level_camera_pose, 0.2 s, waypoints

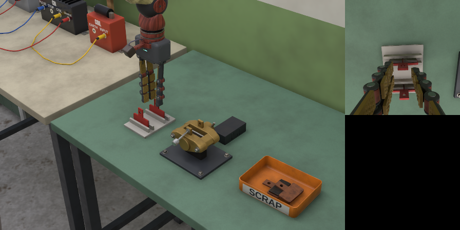R -88 821 1313, -4 100 -4, 70 0 -72, 30. Camera 1752, -2 56 83, 100 4 0
R478705578496600496570500428030

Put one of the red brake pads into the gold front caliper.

R478706578496600496570500428030
